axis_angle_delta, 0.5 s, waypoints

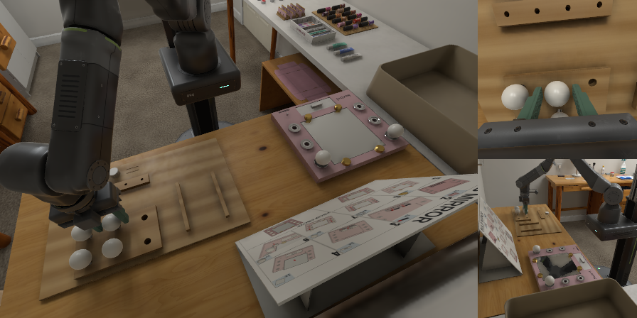R 569 -357 52, 0 0 -100, 2 100 0, 48. Base. Camera 858 -136 553, -56 19 -81, 36 93 -3

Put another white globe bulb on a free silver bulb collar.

position: 0.0 0.0 0.0; gripper: 4.2
base: 0.0 0.0 0.0
